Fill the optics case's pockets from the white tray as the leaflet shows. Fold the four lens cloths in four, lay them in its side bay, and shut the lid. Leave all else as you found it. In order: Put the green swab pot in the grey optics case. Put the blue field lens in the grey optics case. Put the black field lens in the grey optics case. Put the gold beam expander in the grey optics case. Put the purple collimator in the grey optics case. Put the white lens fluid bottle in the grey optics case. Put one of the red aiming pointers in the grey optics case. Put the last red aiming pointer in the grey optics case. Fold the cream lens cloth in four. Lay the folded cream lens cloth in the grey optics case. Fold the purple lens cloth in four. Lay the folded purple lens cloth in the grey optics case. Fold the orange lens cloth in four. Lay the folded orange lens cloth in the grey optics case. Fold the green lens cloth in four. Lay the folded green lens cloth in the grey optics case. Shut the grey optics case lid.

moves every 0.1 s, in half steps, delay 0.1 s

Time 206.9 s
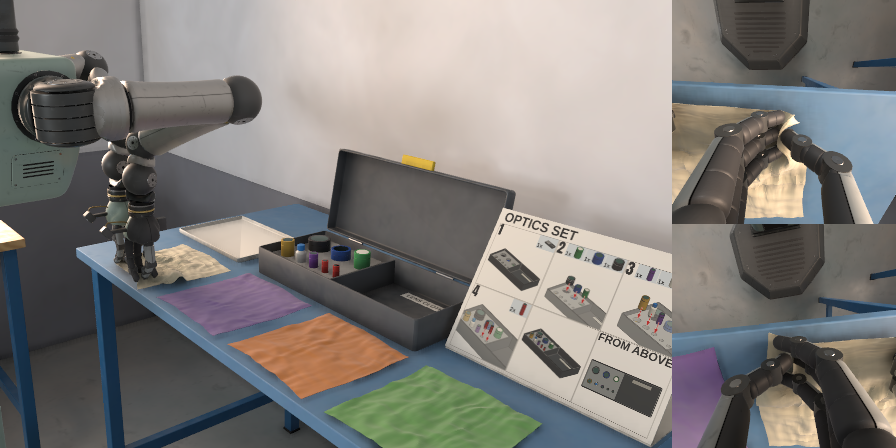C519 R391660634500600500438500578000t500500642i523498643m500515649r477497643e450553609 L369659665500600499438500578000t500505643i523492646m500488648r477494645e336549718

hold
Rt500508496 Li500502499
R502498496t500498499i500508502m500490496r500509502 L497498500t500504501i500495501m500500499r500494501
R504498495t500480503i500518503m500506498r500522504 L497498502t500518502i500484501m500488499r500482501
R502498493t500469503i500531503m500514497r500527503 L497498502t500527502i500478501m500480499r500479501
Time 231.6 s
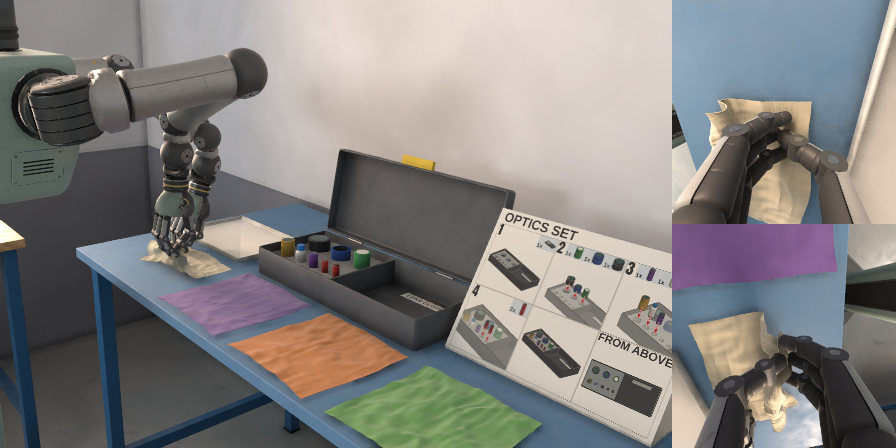C519 R404648644496600497420495441000t500494643i523503644m500511647r477503644e453538604 L400662694473594479575534556000t500501642i523499644m500490648r477500644e358551705

R468516472510500487500
R468520472510500487500
R468524472510500487500
R469526473510500487500
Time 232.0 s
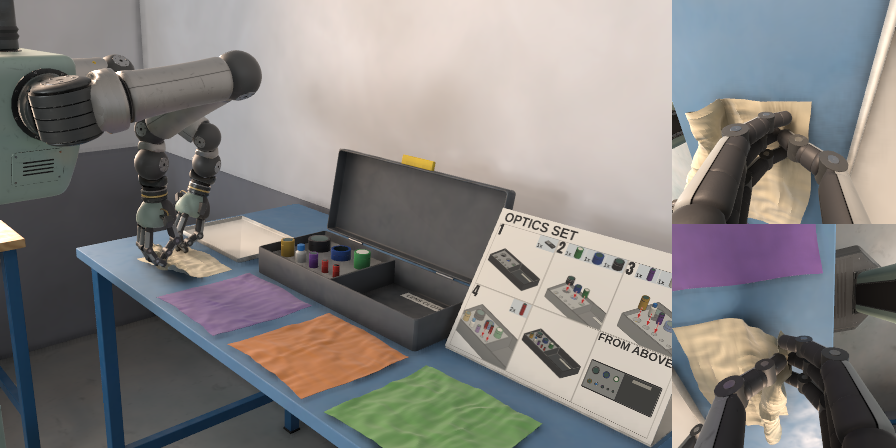C519 R397653639506600505420508441000t500494643i523503644m500511647r477503644e448541610 L400662694473594479575534556000t500501642i523499644m500490648r477500644e358551705

R472528474509500485500
R473528475507500487500
R477520480507500489500
R485514487505500494500
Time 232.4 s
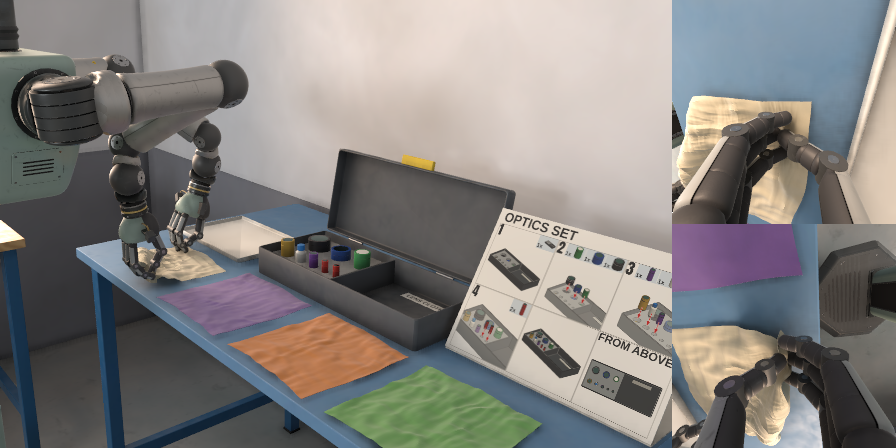C519 R392659634515598511421519442000t500494643i523503644m500511647r477503644e440547619 L400662694473594479575534556000t500501642i523499644m500490648r477500644e358551705

R491506492503500498500
hold
R500500497
hold
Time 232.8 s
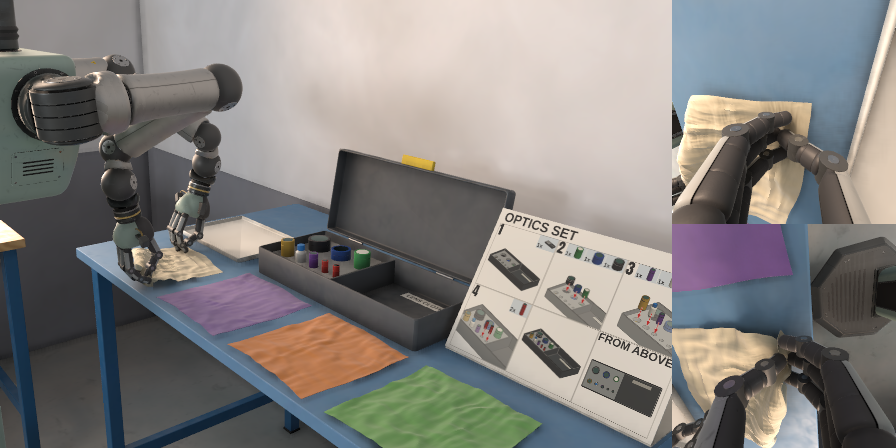C519 R391660633516598513421521442000t500494643i523503644m500511647r477503644e438548620 L400662694473594479575534556000t500501642i523499644m500490648r477500644e358551705

hold
R499498498
Rt500504498i500502500m500494498r500501500
Rt500496500i500508501m500500499r500508501
Rt500487502i500514502m500507500r500514502
Rt500485502i500515502m500509500r500515502
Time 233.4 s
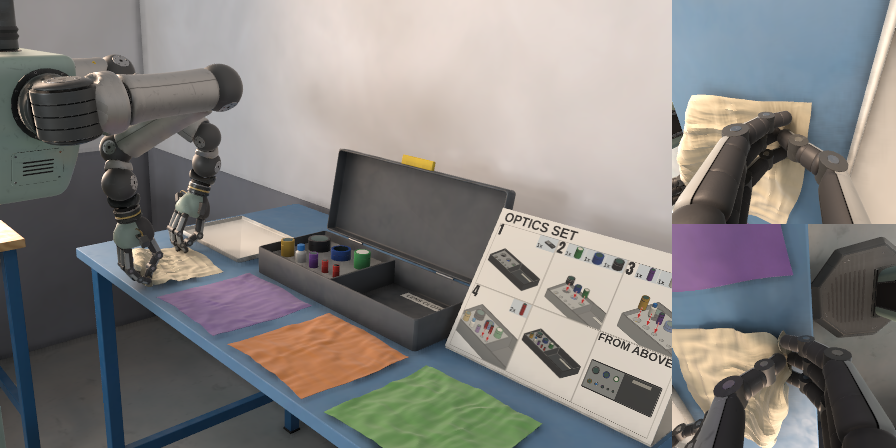C519 R391660633516598513421521442004t500490643i523510645m500512646r477510645e439548620 L400662694473594479575534556000t500501642i523499644m500490648r477500644e358551705

Rt500487502i500510501
Rt500493501
hold
hold
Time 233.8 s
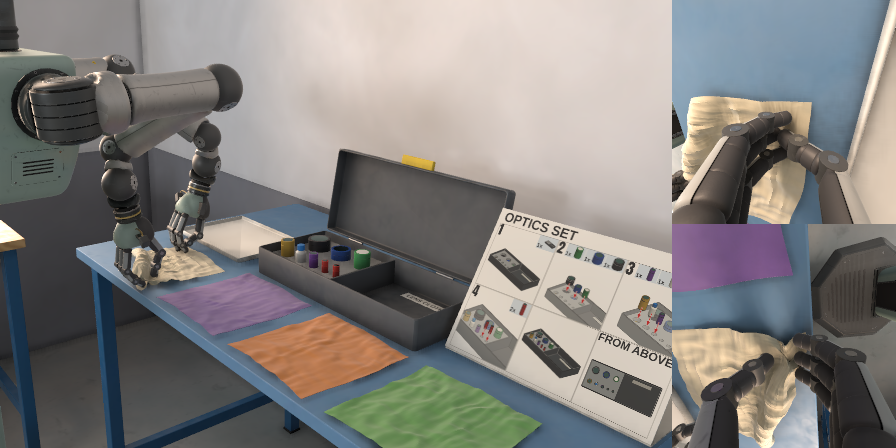C519 R391660633516598512421521442023t500479645i523520646m500520647r477520646e439548620 L400662694473594479575534556000t500501642i523499644m500490648r477500644e358551705

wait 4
R500500500
hold
hold
Ri500501500
R498498497t500498500i500503500m500502500r500502500
R496496495i500502500
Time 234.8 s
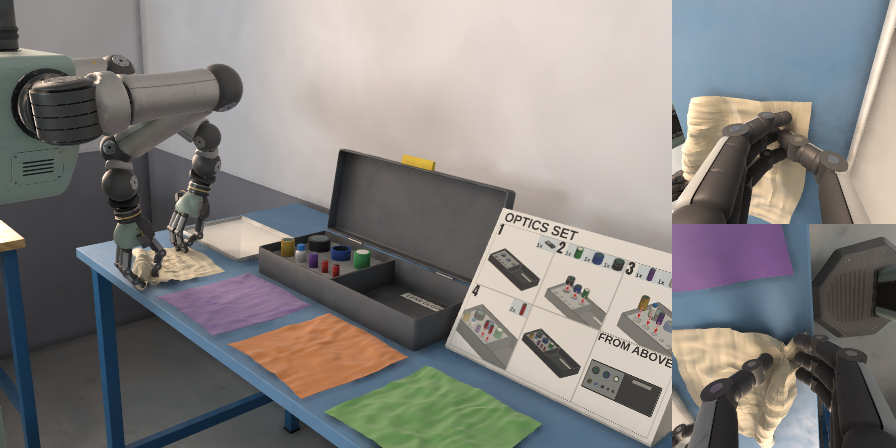C519 R391660633516598512421521442024t500478645i523520646m500520647r477520646e439548620 L400662694473594479575534556000t500501642i523499644m500490648r477500644e358551705

R496494495t500496500i500504500m500504500r500504500
R496492495t500498500i500501500m500502500r500501500
R498486497498500501500t500496500i500504500m500504500r500504500
R500480500497500502500t500498500i500501500m500501500r500501500 L498500497
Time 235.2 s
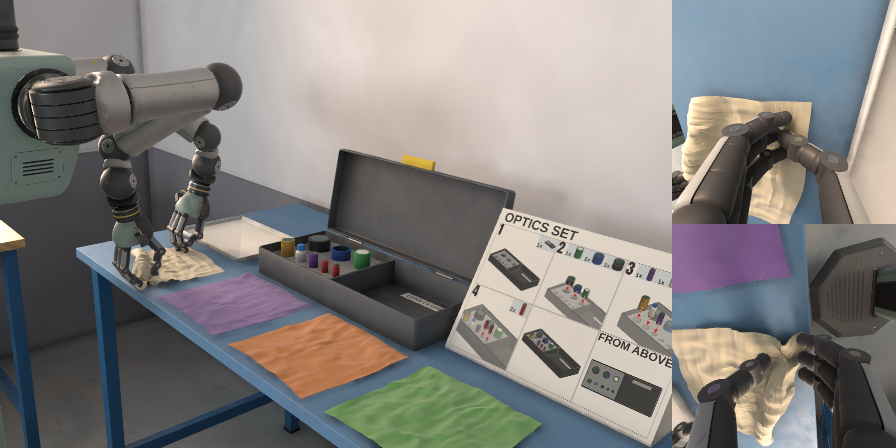C519 R391658632516598512421520442031t500475645i523523646m500524647r477523647e439547620 L400662694473594479575534556000t500501642i523499644m500490648r477500644e358551705

R504472505495500506500t500495500i500505500m500504500r500505500e521472478 L498488497t500498499i500498501m500508497r500497501
R508466507493500511500t500499500i500501500m500501500r500501500e536466465 L496472495t500503501i500496502m500506498r500495502
R513464510493500511500t500496500i500504500m500504500r500504500 L490456487502500499500t500510502i500491502m500500498r500490502
R518466514493500511500t500499500i500501500m500502500r500501500 L484450479505500496500t500506502i500495501m500503498r500495501
